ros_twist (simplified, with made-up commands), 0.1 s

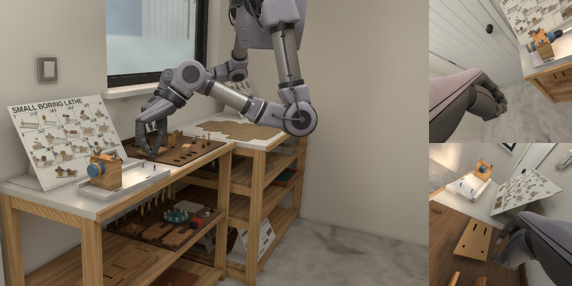R 399 -419 115, -2 3 -100, 70 71 1, 6, tips 15 31 124, 22 62 126, 5 44 74, -11 40 66, -27 38 60. L 345 320 212, -3 16 -99, -100 5 4, 0, tips 15 -41 124, 21 -51 125, 5 -50 125, -11 -51 122, -29 -52 109. Base. Camera 267 1315 493, -8 -97 -25, -100 7 4

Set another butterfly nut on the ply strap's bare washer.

right_twist: {linear: {x: 0.000, y: 0.000, z: 0.000}, angular: {x: 0.00, y: 0.00, z: 0.00}}
right_gripper: {position: 0.006}
right_thumb: {thumb_x: 0.000, thumb_y: 0.000, thumb_z: 0.000}
right_index: {index_x: 0.000, index_y: 0.000, index_z: 0.000}
right_middle: {middle_x: 0.000, middle_y: 0.000, middle_z: 0.000}
right_ring: {ring_x: 0.000, ring_y: 0.000, ring_z: 0.000}
right_little: {little_x: 0.000, little_y: 0.000, little_z: 0.000}
left_twist: {linear: {x: 0.000, y: 0.000, z: 0.000}, angular: {x: 0.00, y: 0.00, z: 0.00}}
left_gripper: {position: 0.000}
left_thumb: {thumb_x: 0.000, thumb_y: 0.000, thumb_z: 0.000}
left_index: {index_x: 0.000, index_y: 0.000, index_z: 0.000}
left_middle: {middle_x: 0.000, middle_y: 0.000, middle_z: 0.000}
left_ring: {ring_x: 0.000, ring_y: 0.000, ring_z: 0.000}
left_little: {little_x: 0.000, little_y: 0.000, little_z: 0.000}
cmd_vel: {linear: {x: 0.004, y: -0.036}, angular: {z: -0.03}}
